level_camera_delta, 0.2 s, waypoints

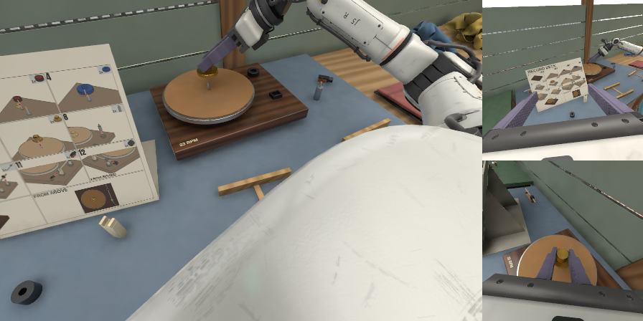R -86 263 538, -74 65 18, 23 -1 97, 29. L -380 73 -92, 2 35 94, 100 -3 -1, 128. Base. Head -45 50. Camera 421, 0 77 64, 100 0 0

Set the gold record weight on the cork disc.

R499515499500500500472 L500500499501500500500 E503499
